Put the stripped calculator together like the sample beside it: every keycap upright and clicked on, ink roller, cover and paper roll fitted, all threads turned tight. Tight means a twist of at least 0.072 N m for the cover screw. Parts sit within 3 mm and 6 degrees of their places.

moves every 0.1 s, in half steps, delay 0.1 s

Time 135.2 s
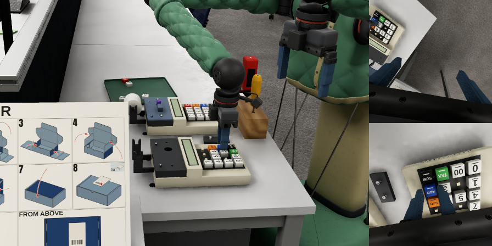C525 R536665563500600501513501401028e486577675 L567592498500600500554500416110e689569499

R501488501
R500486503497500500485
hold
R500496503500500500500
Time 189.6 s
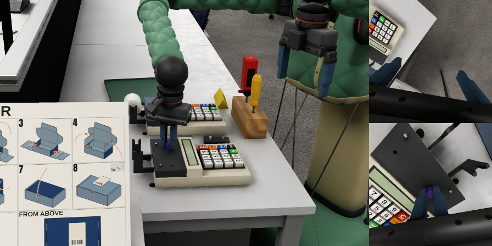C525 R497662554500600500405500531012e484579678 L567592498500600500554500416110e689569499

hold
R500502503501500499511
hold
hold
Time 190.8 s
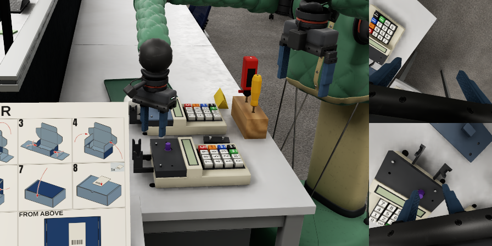C525 R487651553500600500415500552045e484575678 L567592498500600500554500416110e689569499

R398496490499556501500
R402510492499556501500
R404526490499556501500
R418546490500554500500
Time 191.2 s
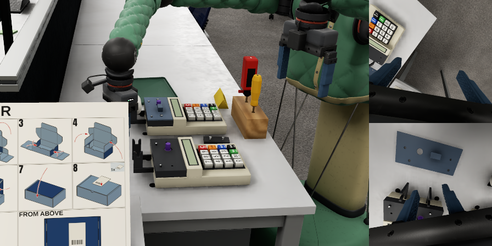C525 R462652550501600500448500585045e486576674 L567592498500600500554500416110e689569499

R436566494500552500500
R460572498500544503500
R480558500500534503500
R496534501499522501500
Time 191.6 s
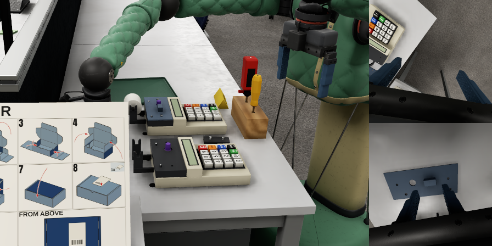C525 R450666548501600500481500598045e489585668 L566592497500600500554500416110e689569499

R501514504
R501502504
hold
hold
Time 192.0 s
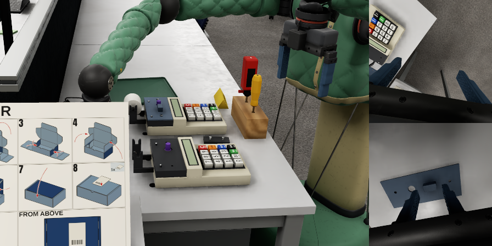C525 R450669548500600500487500599045e489588667 L567592498500600500554500416110e689569499

hold
hold
R503496503
hold
hold
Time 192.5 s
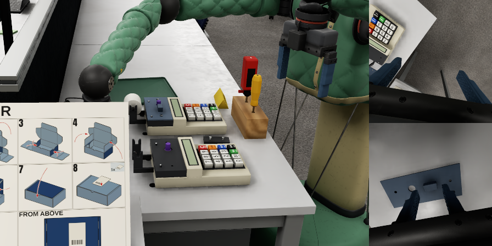C525 R450669548500600500487500599045e489588667 L567592498500600500554500416110e689569499

hold
R500506503
R501518501
R501530501
R500532503
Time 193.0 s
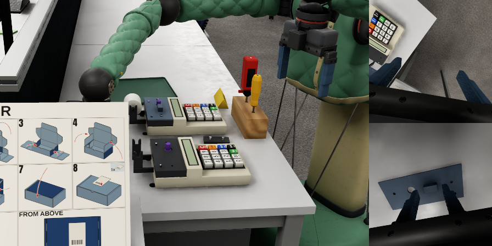C525 R450672548500600500487500599045e489589667 L567592498500600500554500416110e689569499

R501520504
R501506504500500500460
R501496504500500500460
R500496503500500500460
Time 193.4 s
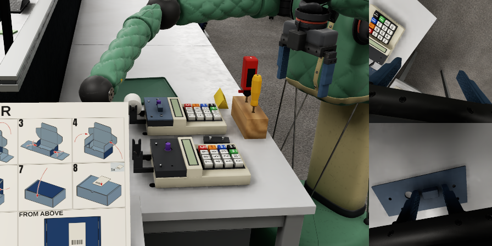C525 R450676548500600500487500599033e490592666 L567592498500600500554500416110e689569499

R501496501500500500490
R501492501500500500490
R501470504499492501490
R501442504499478501500
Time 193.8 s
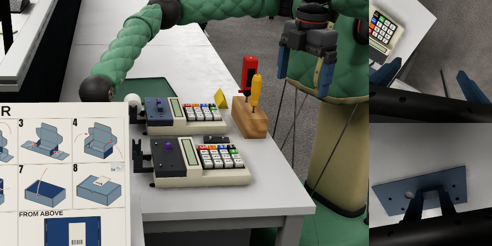C525 R450675548500600500486500599029e490592666 L567592497500600500554500416110e689569499

R501418504500454500500
R504406501500434500500
R507402501500424500500
R507402501500422500500
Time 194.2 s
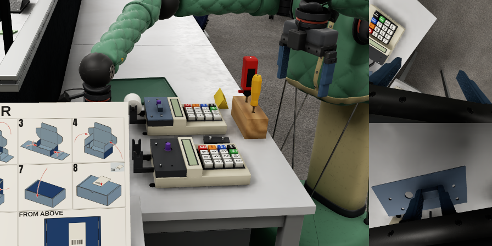C525 R450658548500600500450500587029e489584668 L567592498500600500554500416110e689569499

R510404501500422500500
R516402501500422500500
R524408501500422500500
R535414501500422500500
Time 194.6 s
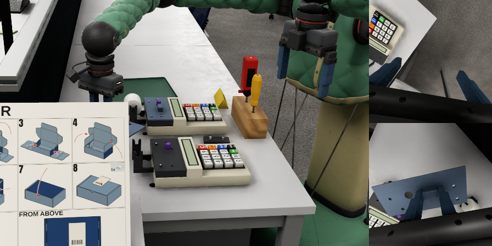C525 R453638547500600500410500545029e488575670 L567592498500600500554500416110e689569499

R558440498501422499500e512482484
R579464496501420499500e511486483
R590486493500422500500e508502483
R593492493499424499500e507508484
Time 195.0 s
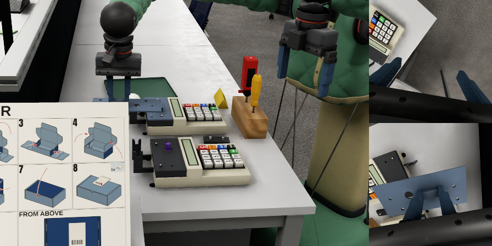C525 R466628546500600500401500487029e489567672 L567592498500600500554500416110e689569499

R593496493501424499500e510514481
R592500494500422500500e510514476
R590512493500422500500
R581526494500422497500
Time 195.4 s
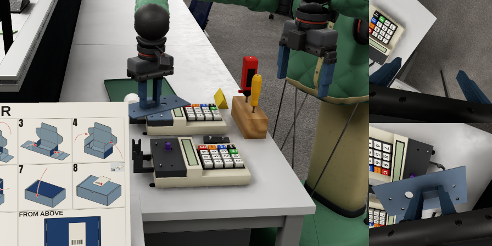C525 R486628544499600500424499435029e489567672 L567592498500600500554500416110e689569499

R562554496501420499500
R537576499500422500500
R523590502500422500500
R510588504499426499500
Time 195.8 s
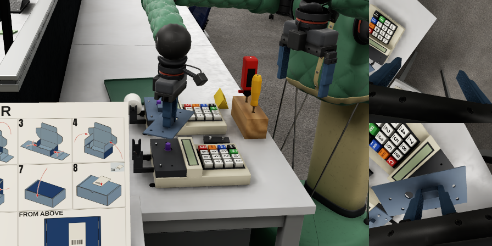C525 R498641543500600500474500404029e489574669 L567592497500600500554500416110e689569499

R506570503499442499500
R503548503500458500500
R503524503500478500500
R500504503500494500500
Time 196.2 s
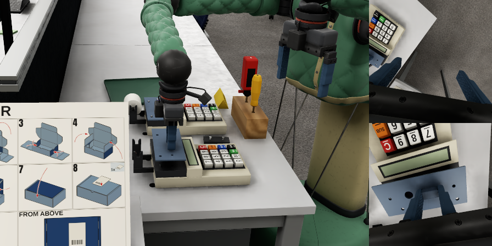C525 R499655543500600500511500401029e488583669 L567592498500600500554500416110e689569499

hold
hold
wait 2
R503502503
R503506503499498501500
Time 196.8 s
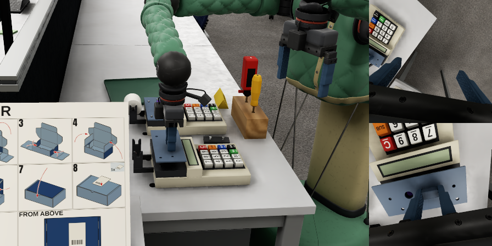C525 R499656543500600500513500401029e488584669 L567592498500600500554500416110e689569499

R500510503
R500512503500500500500
R500516503
R500514503
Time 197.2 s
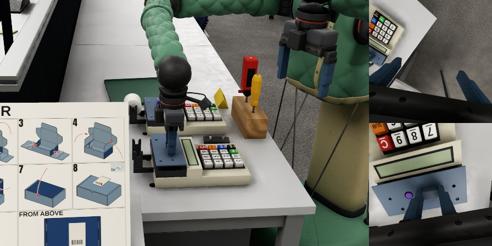C525 R499659543500600500514500401029e488585669 L567592498500600500554500416110e689569499

R500512503
R503510503
R503506503
hold
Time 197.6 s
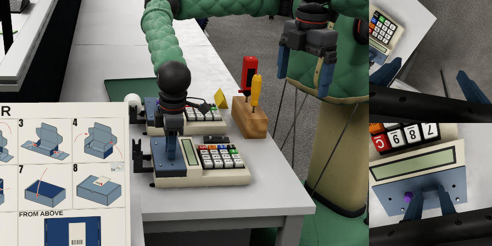C525 R499662543500600500514500401029e489587668 L567592498500600500554500416110e689569499

hold
R500502503500500500511
hold
hold
hold
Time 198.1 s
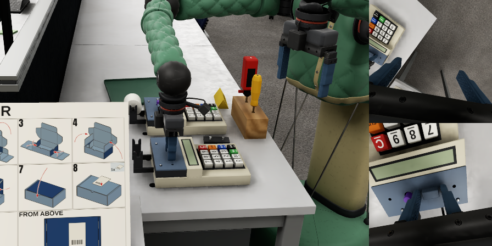C525 R499663543500600500514500401040e489588668 L567592498500600500554500416110e689569499

R500492503
R500470503500502500500
R494448509500510500532
R474444533500528500500
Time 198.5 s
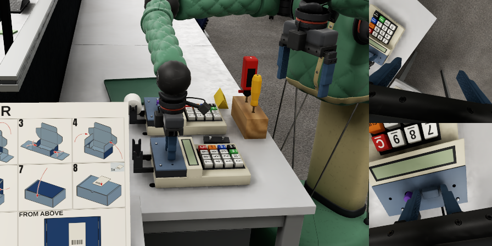C525 R499661543500600500513500401040e488587668 L567592497500600500554500416110e689569499

R451456559500548500500e478478546
R435472576500558500500
R432488579500556500500
R431498580500556500500
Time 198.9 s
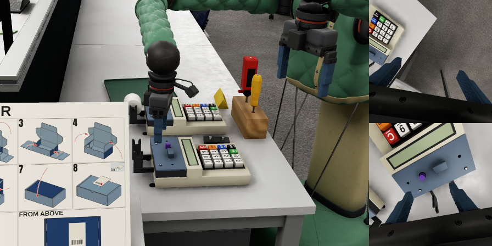C525 R490652553500600500483500402072e483580680 L567592498500600500554500416110e689568499

R431498580500558500500
R432498579500556500500
R429496582500558500500
R431496580500558500500e485498558
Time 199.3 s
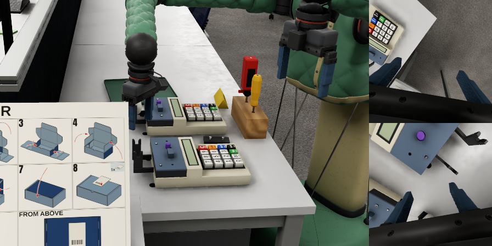C525 R475652570500600500443500417072e477580696 L567592497500600500554500416110e689569499

R431496580500558500500
R432496579500556500500
R431498580500556500500
R433508577500554500500
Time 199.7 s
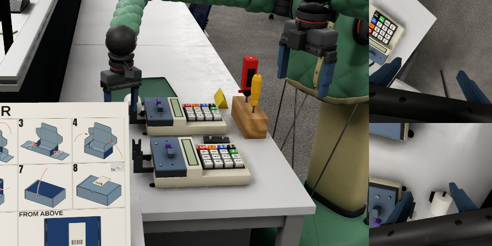C525 R462652585500600500417500444072e474578713 L567592498500600500554500416110e689569499

R442518569500552500500
R461528546500542500500
R482532524500528500500
R494522509
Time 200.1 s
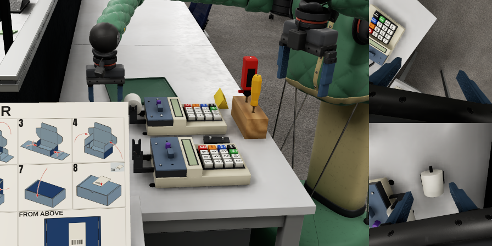C525 R447656601500600500401500484072e472580724 L567592498500600500554500416110e689569499

R500504503500504500500
R501496501
hold
R500498503
